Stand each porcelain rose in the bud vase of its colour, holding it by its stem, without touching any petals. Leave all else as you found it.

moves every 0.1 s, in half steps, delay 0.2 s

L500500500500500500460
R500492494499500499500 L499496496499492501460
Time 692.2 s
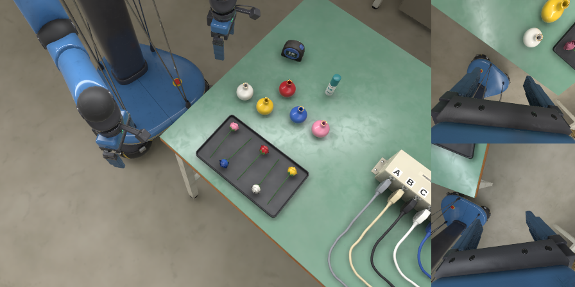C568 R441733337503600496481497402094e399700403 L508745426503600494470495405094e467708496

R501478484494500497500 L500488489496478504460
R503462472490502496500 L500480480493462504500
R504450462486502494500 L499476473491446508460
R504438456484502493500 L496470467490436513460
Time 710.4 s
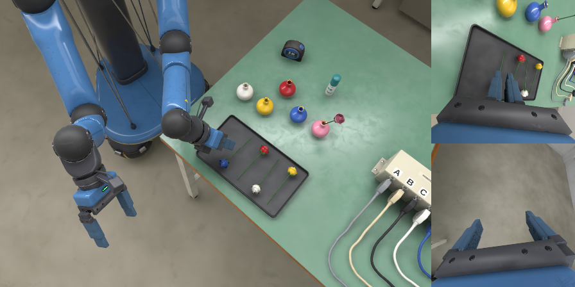C568 R445721281528571435458448426094e410744363 L511760349559580508570454445013e471738420

L500500500
L500500500500500500500
hold
L500502500
L504510499
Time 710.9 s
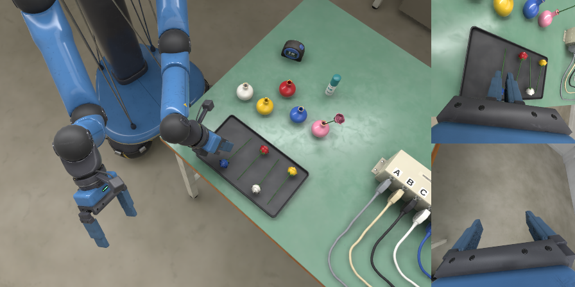C568 R445721281528571435458448426094e410744363 L510761348558581511568459440013e470735419

L508520497
L511526497501502501500
L511528497
L510526496499500501500
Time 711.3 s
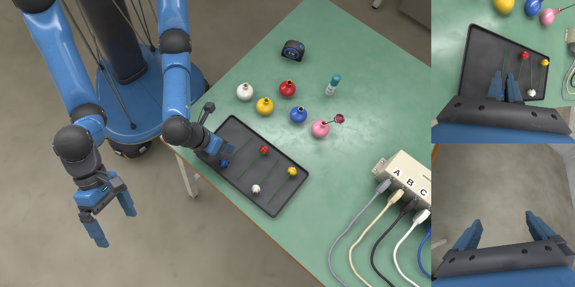C568 R445721281528571435458448426094e410744363 L511764348558581511569459440013e471735419

L510522496
L508516497
L506512497
L504508499
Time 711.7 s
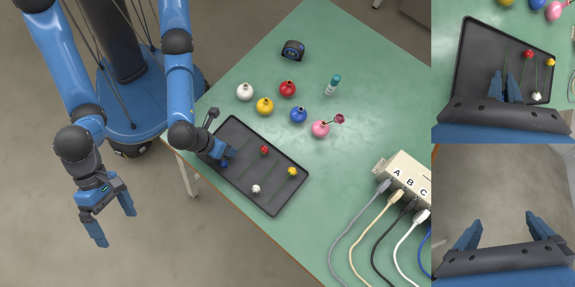C568 R445721281528571435458448426094e410744363 L514770347557581511569460439013e472735419

L503504500
hold
L500500500
hold
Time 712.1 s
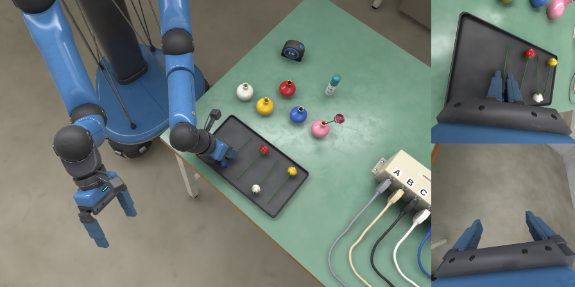C568 R445721281528571435458448426094e410744363 L514771347557581511569460439013e473735419

hold
L500498500500500500488
hold
hold
L499500501
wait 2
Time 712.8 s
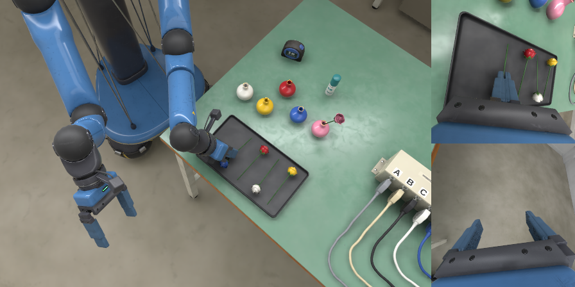C568 R445721281528571435458448426094e410744363 L515771347557581511569460439002e473735419

L500500500
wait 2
L499490501499500499500
L500480503496500499500
L504470507486496500500
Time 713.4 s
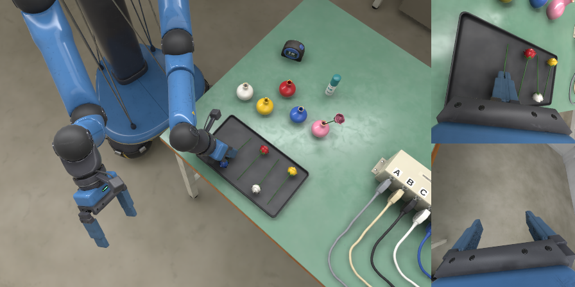C568 R445721281528571435458448426094e410744363 L514771347557581511569460439002e473735419

L514460514475492500500
L530454527465486501500
L545450540456480504500
L558448547453476510500
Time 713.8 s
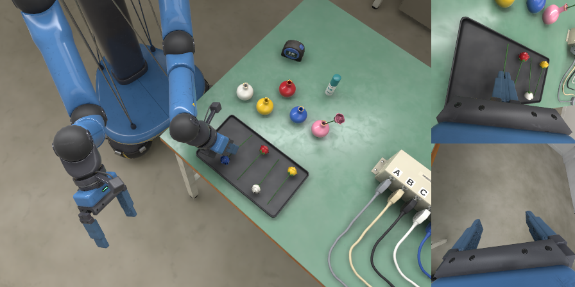C568 R445721281528571435458448426094e410744363 L516765348557582503570453446002e473741422

L565450548453476513500
L571452548453474513500
L572454547455474514500
L573454546455476517500
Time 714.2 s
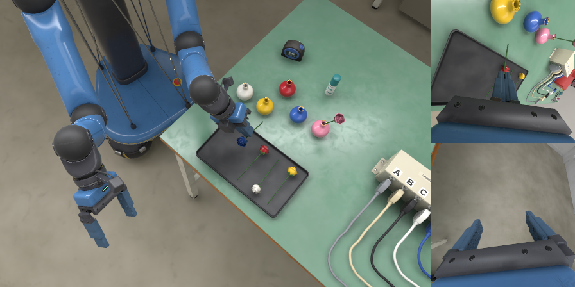C568 R445721281528571435458448426094e410744363 L528754358553583483580444478002e481752431

L575454547456476518500
L575454544458478520500
L575456544458478520500
L575462541457478522500
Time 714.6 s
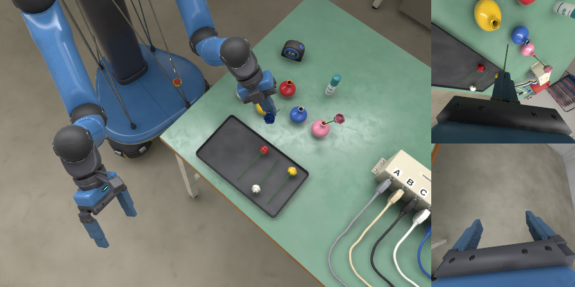C568 R445721281528571435458448426094e410744363 L544743368548580464587453513002e493756438

L573470537457480525500
L562484528462484524500
L548500520467486521500
L531512509474490517500
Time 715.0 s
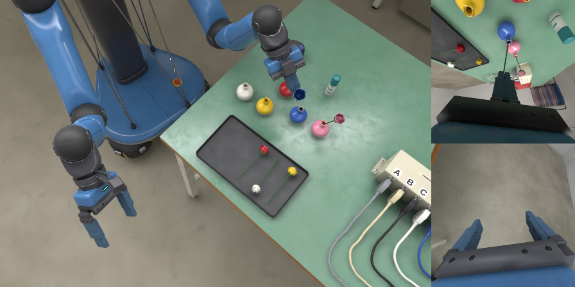C568 R445721281528571435458448426094e410744363 L561735378542573446589478540002e507756447

L516516501483494511500
L506512500491496506500
hold
hold
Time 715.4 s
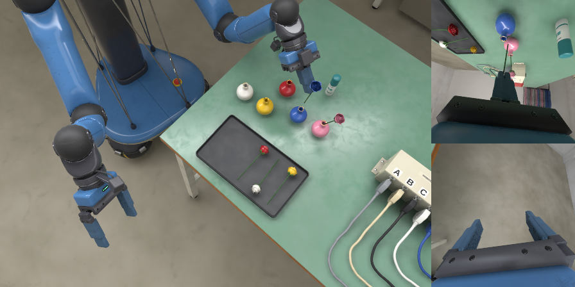C568 R445721281528571435458448426094e410744363 L568737380538566435587499549002e510760454

hold
L494502494497500500500
L487506490494500497500
L489508491
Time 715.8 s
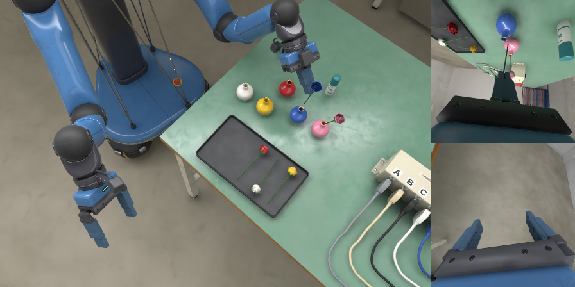C568 R445721281528571435458448426094e410744363 L568737380538565434587500550002e510760455

L494510494
L497516497
L499520501
L499526501
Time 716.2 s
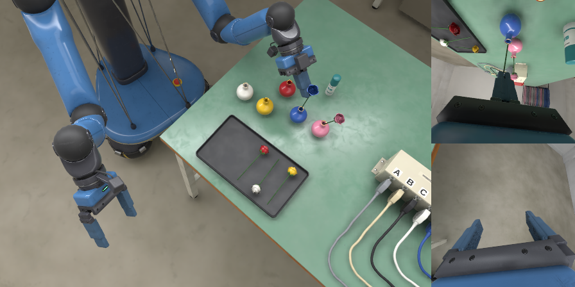C568 R445721281528571435458448426094e410744363 L567740378538563433587500550002e508762456

L500530500501500501500
L501534499507500504500
L501536499513500507500
L501534499514500509500
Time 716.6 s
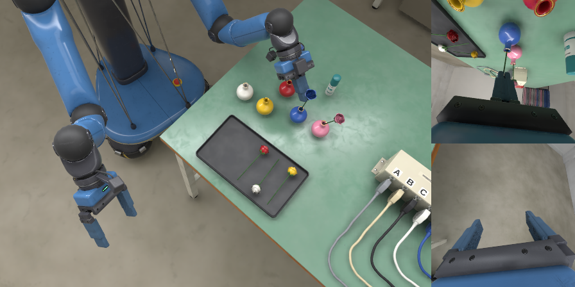C568 R445721281528571435458448426094e410744363 L567746378538565434587500550002e506765458

L501528499516500510500
L500520500514500509500
L500512500510500504500
L500506500
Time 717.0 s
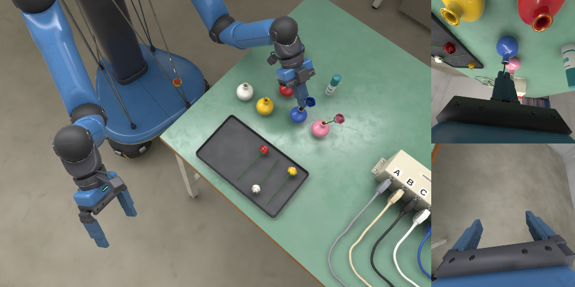C568 R445721281528571435458448426094e410744363 L567754378533574442587501550002e507763456

L499502501501500501500
hold
hold
L500500500500500500516
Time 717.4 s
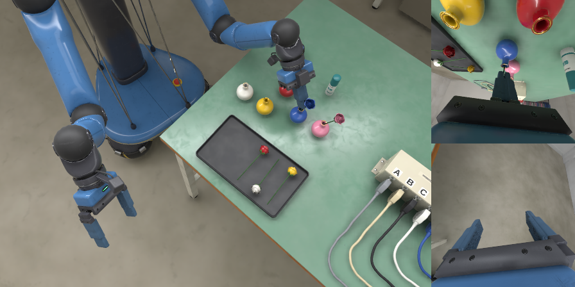C568 R445721281528571435458448426094e410744363 L567755378532577444587501550002e507762455

hold
hold
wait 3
L500498500
hold
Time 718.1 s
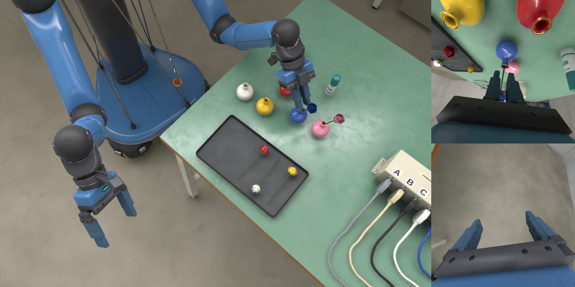C568 R445721281528571435458448426094e410744363 L567755378532577444587501550018e507762455

hold
hold
L494498508500500500495
L489496520
L483492528497494506500
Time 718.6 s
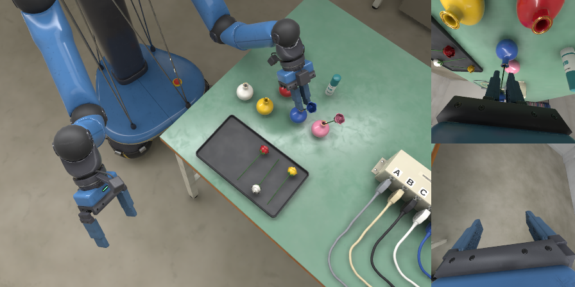C568 R445721281528571435458448426094e410744363 L567755378532577444587501550018e507762455

L476490530493484516500
L463494517489472531500
L452500500486462542500
L446506480487458547500
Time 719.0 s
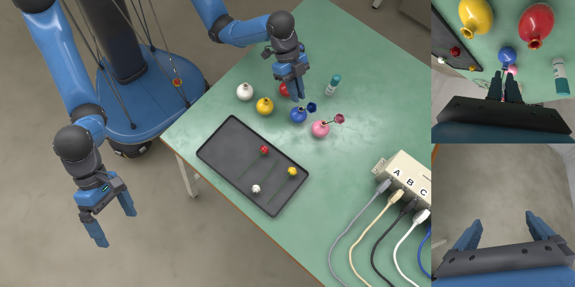C568 R445721281528571435458448426094e410744363 L562753383530577444581510557013e506765457

L444510466489460548500
L444508455489458548500
L445508447490458549500
L445508442491458548500
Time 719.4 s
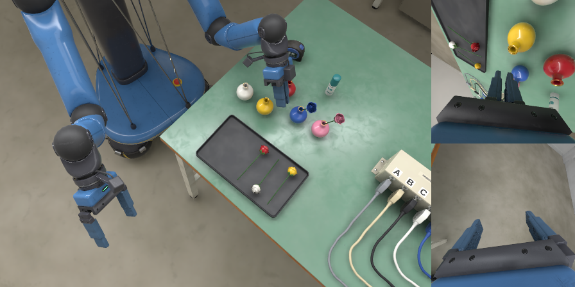C568 R445721281528571435458448426094e410744363 L550755378520580444550541576013e503765455

L446506438493456547500
L448502436493456547500
L451502436494456548500
L456502436494456548500
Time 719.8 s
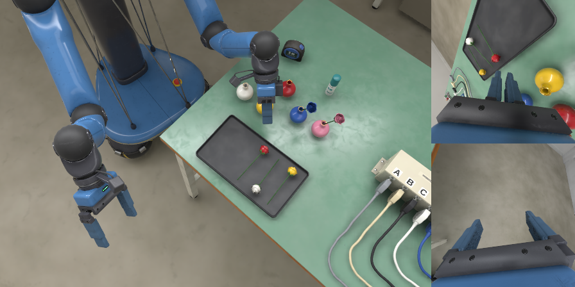C568 R445721281528571435458448426094e410744363 L538757364509582443505557582013e500762449

L463504438496456547500
L473508448498460544500
L483512460501466538500
L493514476501476527500
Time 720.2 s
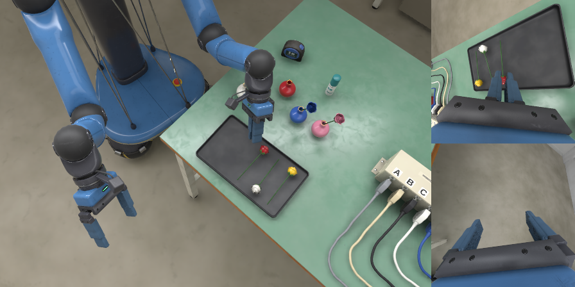C568 R445721281528571435458448426094e410744363 L529758350498581442457552574013e498757442

L500512489501484518500
hold
L500500500
L500500500500500500500
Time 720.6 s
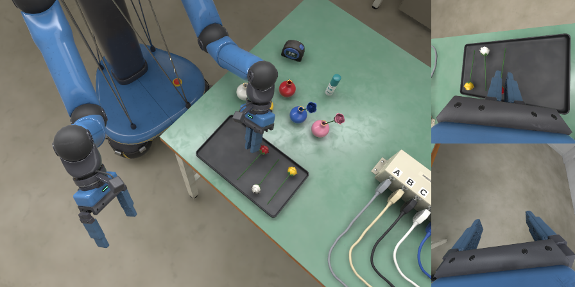C568 R445721281528571435458448426094e410744363 L527761345492581443436540566013e499754439

hold
L500502500
L503510497
L504520493
L506526489499500501500
L504528487
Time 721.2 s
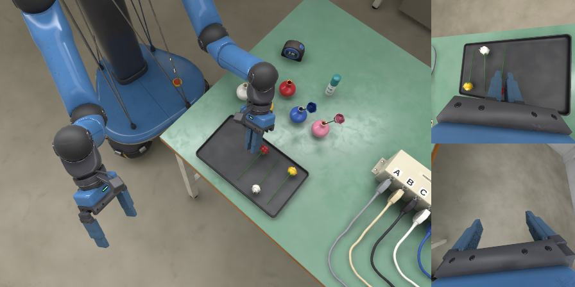C568 R445721281528571435458448426094e410744363 L528762345492581442436540566013e499754439

L506526489
L506522492
L504518493
L501514496
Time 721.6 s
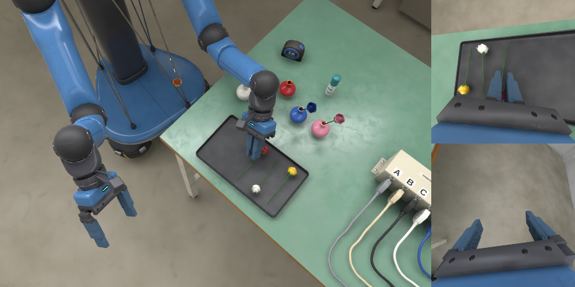C568 R445721281528571435458448426094e410744363 L529768342491581442436540566013e499754439

L500508497
L501504499
hold
hold
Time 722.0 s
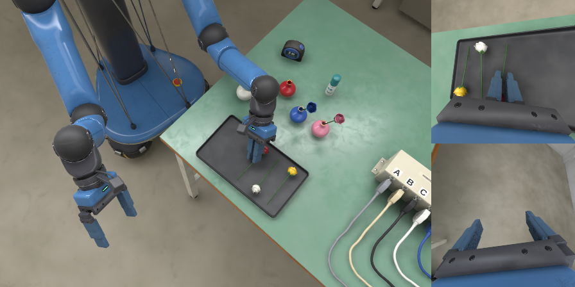C568 R445721281528571435458448426094e410744363 L529771341491581442436540566013e499754440

hold
hold
L500500500500500500488
hold
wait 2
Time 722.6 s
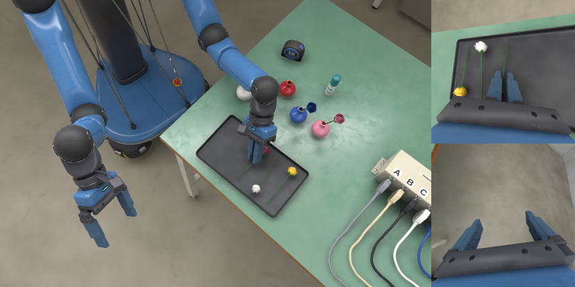C568 R445721281528571435458448426094e410744363 L530772341491581442436540566010e499754440

hold
hold
L499488501500500497500
L499476504500502494500
L499464510500506486500
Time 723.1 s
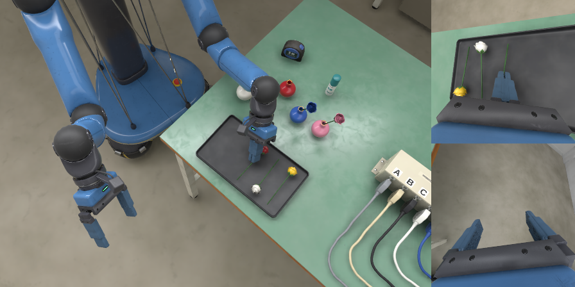C568 R445721281528571435458448426094e410744363 L530771341492581442436540566002e499754440

L500454517499512473500
L507442533499518462500
L515434547500524455500
L525434557503526449500
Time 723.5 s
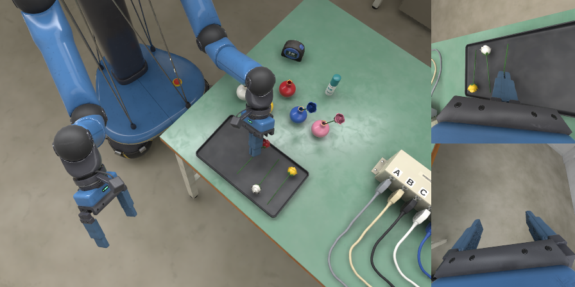C568 R445721281528571435458448426094e410744363 L530763344501581442448550569002e497755439

L532440567504526448500
L539448574507526448500
L545454579510526451500
L548460585513524451500
